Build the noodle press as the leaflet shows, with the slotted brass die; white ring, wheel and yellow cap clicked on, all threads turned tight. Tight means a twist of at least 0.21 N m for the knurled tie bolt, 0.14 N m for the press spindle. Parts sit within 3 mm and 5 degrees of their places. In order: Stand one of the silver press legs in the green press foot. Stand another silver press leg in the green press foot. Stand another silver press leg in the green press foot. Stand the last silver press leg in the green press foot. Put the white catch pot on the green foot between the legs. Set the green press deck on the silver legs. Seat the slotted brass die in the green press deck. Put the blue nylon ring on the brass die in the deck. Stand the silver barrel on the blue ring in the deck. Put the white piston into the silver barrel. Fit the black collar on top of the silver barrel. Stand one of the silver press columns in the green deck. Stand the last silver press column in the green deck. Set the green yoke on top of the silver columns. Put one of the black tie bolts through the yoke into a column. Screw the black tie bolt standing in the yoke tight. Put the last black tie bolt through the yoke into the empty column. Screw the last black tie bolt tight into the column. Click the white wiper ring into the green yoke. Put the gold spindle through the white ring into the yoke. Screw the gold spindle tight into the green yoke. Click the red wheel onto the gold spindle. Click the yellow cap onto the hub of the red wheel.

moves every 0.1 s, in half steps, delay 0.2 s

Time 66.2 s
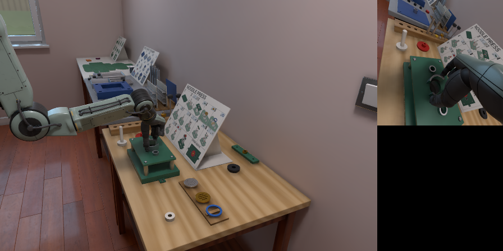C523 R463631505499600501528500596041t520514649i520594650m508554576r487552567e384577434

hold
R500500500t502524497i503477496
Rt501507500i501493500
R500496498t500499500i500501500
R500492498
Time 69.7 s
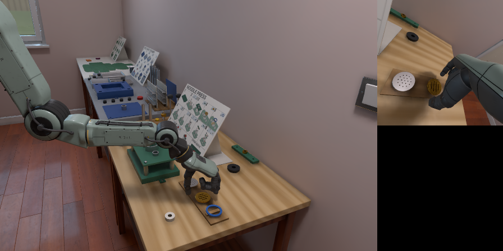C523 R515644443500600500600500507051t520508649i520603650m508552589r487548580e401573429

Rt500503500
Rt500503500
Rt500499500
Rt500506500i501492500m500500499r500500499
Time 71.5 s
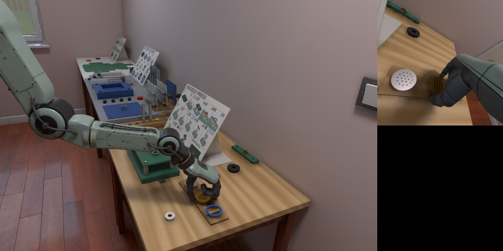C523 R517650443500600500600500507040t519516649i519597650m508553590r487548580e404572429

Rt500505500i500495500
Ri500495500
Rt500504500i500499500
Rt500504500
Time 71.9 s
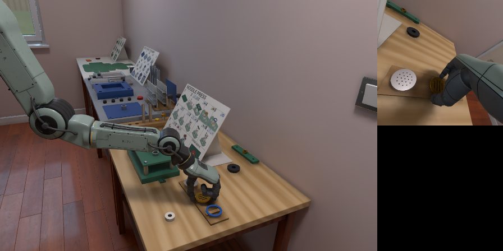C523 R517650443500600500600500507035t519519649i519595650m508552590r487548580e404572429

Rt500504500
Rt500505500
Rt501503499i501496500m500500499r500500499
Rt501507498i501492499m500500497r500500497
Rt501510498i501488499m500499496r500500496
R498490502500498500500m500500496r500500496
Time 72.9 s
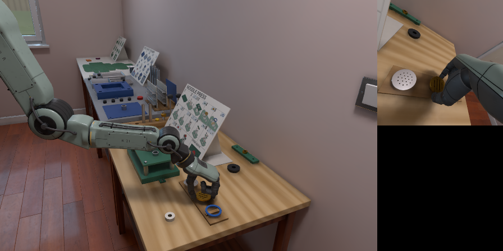C523 R516646443500600500599500511030t519523649i519592650m508552584r487548574e401573429

R440452565500466500500
R435462571500466502500m500500496r500501497
R431470574500466502500
R431472576502464502500m500501498r500501498
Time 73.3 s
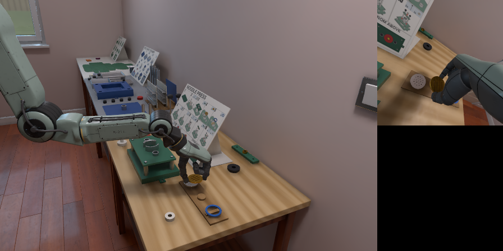C523 R507635453501600499595499530029t519524649i519592650m508552580r487549571e394575429

R429474576502464502500
R429472576500466502500m500501499r500502498
R429472576500466502500
R431472576503464504500
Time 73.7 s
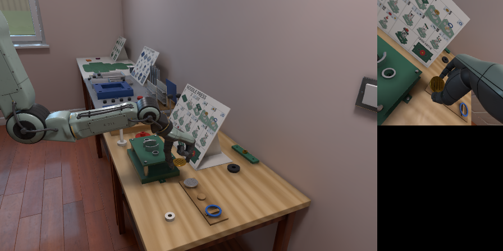C523 R490628472501600499582500557030t519524649i519592650m508553576r487551568e383577430

R431474576503464504500
R433480574502466502500
R437488569500470502500
R449504553500476502500
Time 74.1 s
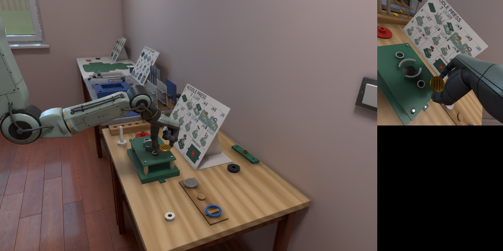C523 R475622488500600499565500576030t519524649i519592650m508554576r487552567e380578431

R470522532502482502500
R488528514502490502500
R497518504
R500508500
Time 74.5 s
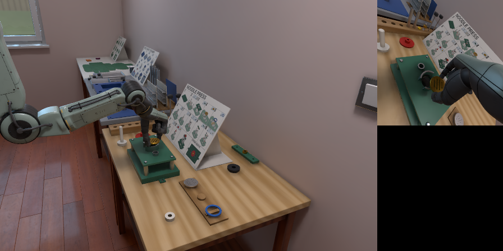C523 R466623498500600499552501585030t519524649i519592650m508554576r487552567e379578431

hold
hold
hold
R502502500500500502500
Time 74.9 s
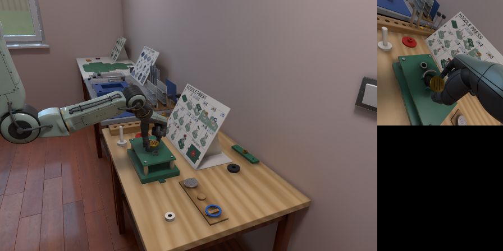C523 R466626498500600500551500586030t519524649i519592650m508554576r487552567e379578431

R502504498501500504500
R502508498
R500512498500500502500
hold
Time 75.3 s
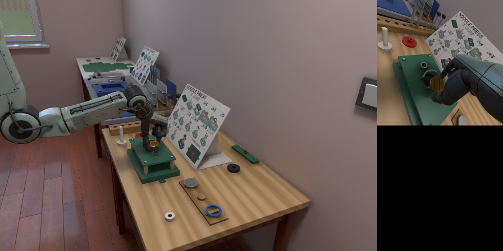C523 R466627498498600500551501586030t519524649i519592650m508554576r487552567e379578431

hold
Rt500508499i501492499
Rt500503500i500497500
Rt500499500i500501500
R500502500500504500500
R500500500500514500500t500499500i500501500
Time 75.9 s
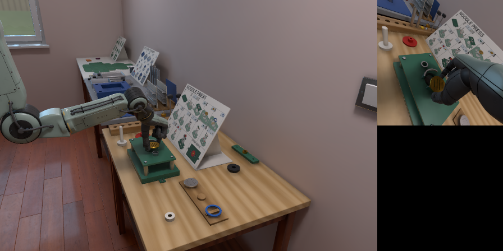C523 R466628498497600500551501586031t519523649i519593650m508554576r487552567e379578431

R500496500500524500500t500499500
R498496500500538498500t500497500i500503500
R498498500500550498500t500493500i500506500m500499504r500498504
R498498500500554498500m500498508r500497507
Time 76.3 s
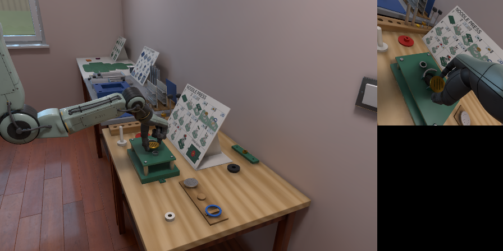C523 R466628498497600500563501578034t519521649i519595650m508554576r487552567e376578430

R500498502500554498500m500498509r500497508
R498500502500554498500i500499500m500500508r500499507
R500500502498554498500i500497500m500501505r500500505
R500500502498554498500m500501503r500500503
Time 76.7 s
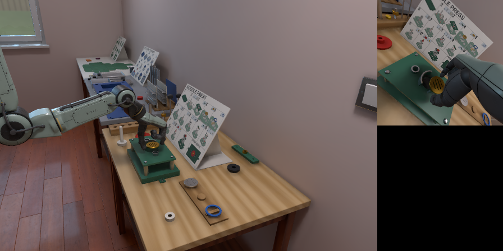C523 R466627498498600501589501546042t519515649i519600650m508551585r487548575e372578429

R500498502500558498500m500500502r500500502
R500500502498560498500
R500502502498552500500m500500501
R500502502498536500500
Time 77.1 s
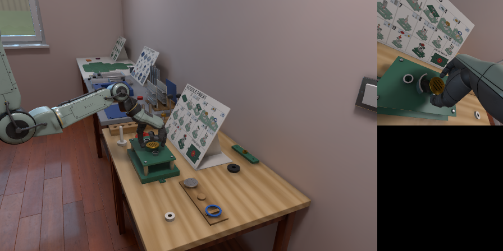C523 R466627498500600501600500505041t519515649i519597650m508552589r487549579e375578433

R500504500498520500500
hold
hold
hold
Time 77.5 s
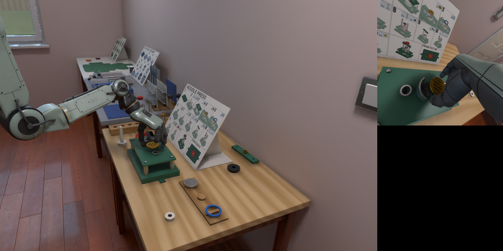C523 R466628498501600500598500481041t519515649i519597650m508552590r487549579e377578436

Rt500503500i500496500
Rt500504500i500495500
Rt500505500i500495500
Rt500504500i500494500
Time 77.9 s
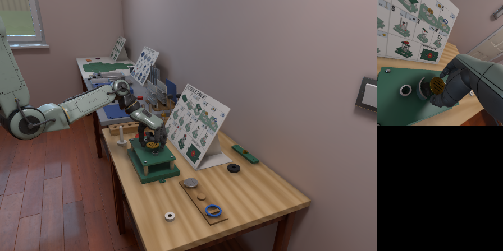C523 R466628498500600500598500481037t519517649i519594650m508552590r487549579e377578436

Rt500504500i500494500
Rt500499500i500498500
Rt501503499i501496499m500500499
Rt501508499i501492499m500500497r500500497
Rt501511498i501490498m500500496r500500496
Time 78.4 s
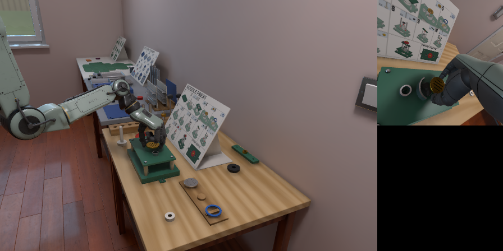C523 R466628498500600500598500481033t519519649i519590650m508552590r487549579e377578436

Rm500500496
R500494500500498500500t500511499i501489499m500500496r500500497
R498488502500494500500m500500496r500500497
R499488504500486500500m500500496r500500497
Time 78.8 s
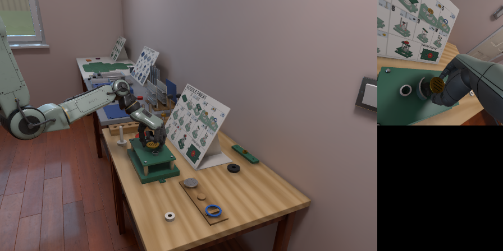C523 R466628498500600500598500481031t520520648i519589650m508552585r487549576e377578436

R497494504500478500500i502489498m500500496r500501497
R495498507500474500500m500500496r500501497
R495498509502472500500
R497500508502472500500m500501497r500501497
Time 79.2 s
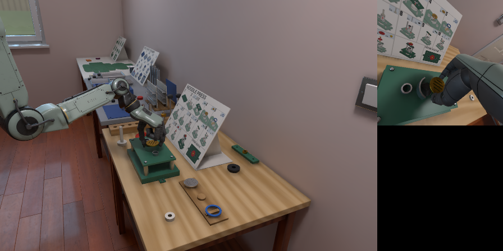C523 R465626499500600499600500494031t519520649i519588650m508552579r487549572e376578434

R497500506500472500500
R495500507500470500500
R495498509502470500500m500501499r500501499
R497498508502472500500
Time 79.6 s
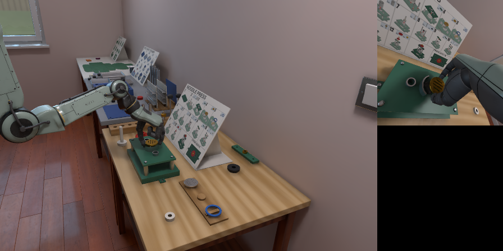C523 R464626501500600500599500516032t519520649i520588650m508553576r487550568e374578431

R497500508500472500500
R495500507500474500500
R495498505500476500500
R497498504500482500500
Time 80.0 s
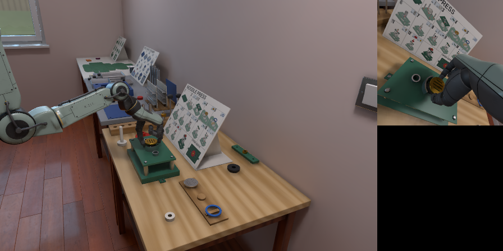C523 R464626503501600500593500537032t519520649i520588650m508554575r487551568e373578430

R500500502502492500500
hold
hold
hold
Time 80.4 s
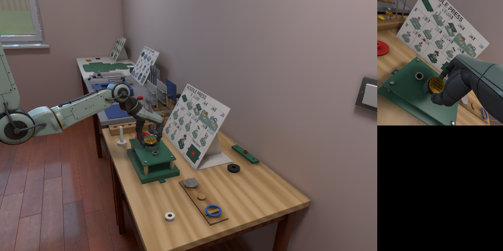C523 R463626504501600500588499547032t519520649i520588650m508554575r487551568e373578430

hold
R502504502500504502500t502511498i501490498
R502508502500508502500
R502510502500506502500
R500512500
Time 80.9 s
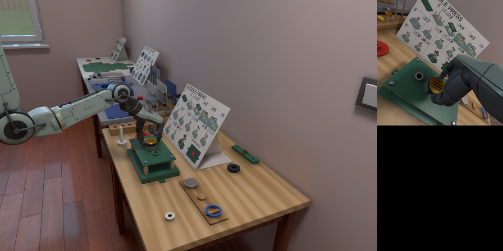C523 R463627504500600501589500545032t520520649i520588650m508554575r487551568e373578430

R500510500
R500510498
R500510500
R500512500
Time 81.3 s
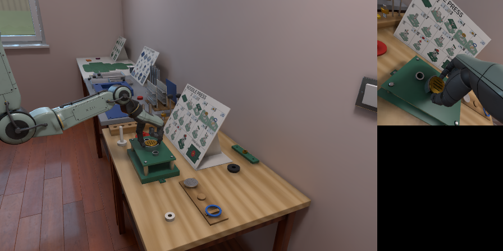C523 R464629504499600501590500544032t520520648i520588650m508554575r487551568e374578430

R500510500
R500508500
hold
hold
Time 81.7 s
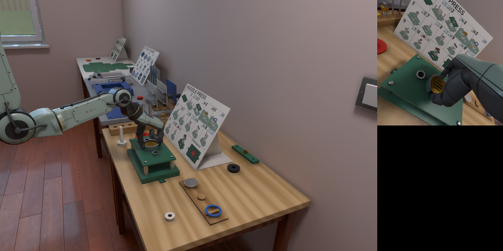C523 R464632504499600501590500544032t520520648i520588650m508554575r487551568e373578430

Rt500506500i501494500
Rt500501500i500499500
Rt500499500i500501500
R500496500
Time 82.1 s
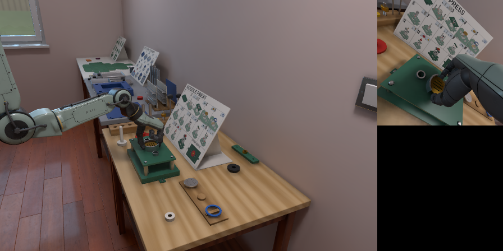C523 R464632504500600501590500543033t520519649i519588650m508554575r487551568e373578430

R500482500500502500500t500500499i500501500
R503464496500504500500t500499500i500501500
R513454480498510500500t500496500i500506500m500499506r500498505
R529452464498514500500t500496500i500508500m500497509r500497508
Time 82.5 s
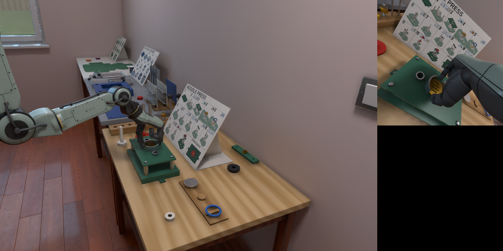C523 R464628504500600501591500542035t520518648i519590650m508554575r487551568e373578430

R547468443500518500500t500498500m500499510r500497508
R559488426500520500500m500500507r500499506
R564504419500522500500m500501505r500500504
R566514419498522500500
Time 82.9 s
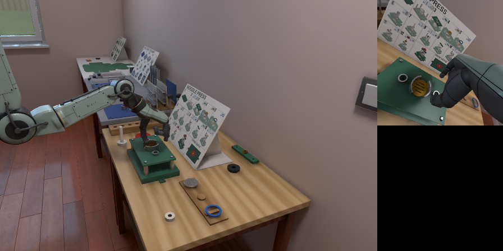C523 R473621491500600501595500530041t520515648i519597650m508552586r487548577e375578430

R564520419498522498500
R564522419498522498500r500500501
R564524419498522498500
R566522419498522498500
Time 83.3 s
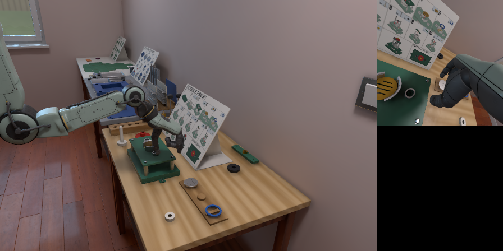C523 R487625473499600501599501514041t520515648i519598650m508553589r487548579e379578431

R564522419498522498500m500500501
R564522419500520498500
R564524419500520498500
R564522419498522498500
